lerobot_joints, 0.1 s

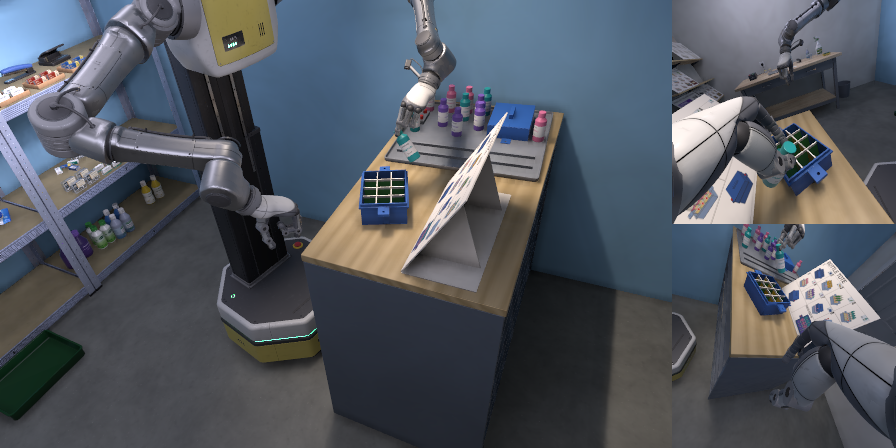R joints 35 71 -55 108 94 -43 -40, 551 -326 981, 0 0 -100, 34 94 0, 31, tips 13 18 134, 16 83 135, 7 47 80, -11 44 71. L joints 53 68 -75 105 133 -36 -53, 516 192 1013, -23 -34 -91, -33 91 -25, 7, tips 16 -35 134, 17 -67 135, 7 -48 68, -11 -46 60. Torso joints 913. Base. Camera 1272 -845 1700, -56 54 -62, 75 66 -11
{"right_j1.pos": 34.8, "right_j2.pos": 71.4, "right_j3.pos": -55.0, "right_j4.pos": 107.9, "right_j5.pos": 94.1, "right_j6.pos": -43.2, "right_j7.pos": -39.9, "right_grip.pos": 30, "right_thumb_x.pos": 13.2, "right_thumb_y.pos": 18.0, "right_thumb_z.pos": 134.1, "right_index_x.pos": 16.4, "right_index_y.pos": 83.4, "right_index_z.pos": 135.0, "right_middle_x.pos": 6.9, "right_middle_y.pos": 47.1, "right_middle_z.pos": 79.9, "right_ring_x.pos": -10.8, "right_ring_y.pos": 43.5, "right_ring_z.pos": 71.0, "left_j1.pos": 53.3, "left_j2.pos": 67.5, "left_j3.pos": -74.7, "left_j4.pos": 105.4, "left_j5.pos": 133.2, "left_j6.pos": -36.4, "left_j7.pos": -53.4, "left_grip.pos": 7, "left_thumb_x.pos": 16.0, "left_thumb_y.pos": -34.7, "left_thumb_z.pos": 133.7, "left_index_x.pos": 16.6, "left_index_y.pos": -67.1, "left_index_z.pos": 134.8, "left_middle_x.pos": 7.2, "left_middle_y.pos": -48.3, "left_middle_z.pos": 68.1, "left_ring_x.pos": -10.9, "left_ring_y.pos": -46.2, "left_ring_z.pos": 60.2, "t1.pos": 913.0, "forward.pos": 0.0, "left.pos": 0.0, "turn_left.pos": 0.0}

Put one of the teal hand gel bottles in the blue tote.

{"right_j1.pos": 34.9, "right_j2.pos": 71.5, "right_j3.pos": -54.9, "right_j4.pos": 108.0, "right_j5.pos": 94.2, "right_j6.pos": -43.3, "right_j7.pos": -39.8, "right_grip.pos": 30, "right_thumb_x.pos": 13.0, "right_thumb_y.pos": 17.9, "right_thumb_z.pos": 134.1, "right_index_x.pos": 16.5, "right_index_y.pos": 83.4, "right_index_z.pos": 135.0, "right_middle_x.pos": 6.9, "right_middle_y.pos": 47.2, "right_middle_z.pos": 79.6, "right_ring_x.pos": -10.8, "right_ring_y.pos": 43.9, "right_ring_z.pos": 70.8, "left_j1.pos": 55.8, "left_j2.pos": 62.8, "left_j3.pos": -75.7, "left_j4.pos": 99.8, "left_j5.pos": 137.2, "left_j6.pos": -37.1, "left_j7.pos": -47.2, "left_grip.pos": 0, "left_thumb_x.pos": 17.9, "left_thumb_y.pos": -59.4, "left_thumb_z.pos": 124.6, "left_index_x.pos": 20.2, "left_index_y.pos": -45.0, "left_index_z.pos": 126.1, "left_middle_x.pos": 7.1, "left_middle_y.pos": -47.8, "left_middle_z.pos": 68.5, "left_ring_x.pos": -10.9, "left_ring_y.pos": -45.5, "left_ring_z.pos": 60.8, "t1.pos": 911.9, "forward.pos": -0.2, "left.pos": 0.0, "turn_left.pos": 0.0}
